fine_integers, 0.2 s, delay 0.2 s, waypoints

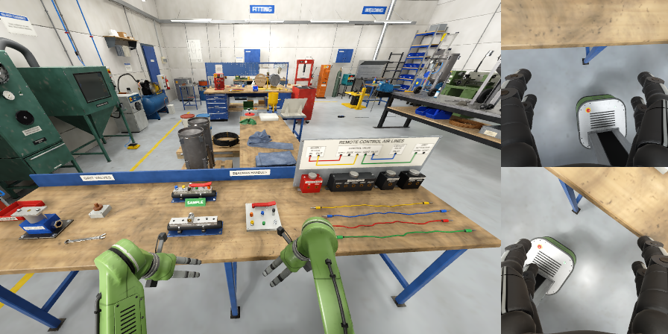R 428 -145 128, 25 18 -95, 59 -81 0, 126, tips 18 -74 147, 18 74 147, -18 74 147, -18 -74 147. L 431 229 129, 39 -14 -91, -10 -99 11, 126, tips 18 74 147, 18 -74 147, -18 -74 147, -18 74 147. Base. Camera 118 -10 733, 84 -5 -54, -6 -100 0
42764,-14504,12785,-28693,-9299,-4527,12610,1842,-7381,14668,1842,7364,14674,-1842,7364,14674,-1842,-7362,14674,43130,22947,12914,29473,-1108,6030,12610,1842,7402,14656,1842,-7408,14653,-1842,-7408,14653,-1842,7410,14652,0,0,0

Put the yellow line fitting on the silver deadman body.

42941,-14391,12724,-28717,-9302,-4499,12610,1842,-7381,14669,1842,7362,14675,-1842,7362,14674,-1842,-7362,14674,43309,23077,12807,29455,-1094,5996,12610,1842,7402,14656,1842,-7410,14652,-1842,-7410,14652,-1842,7410,14652,5969,8835,14
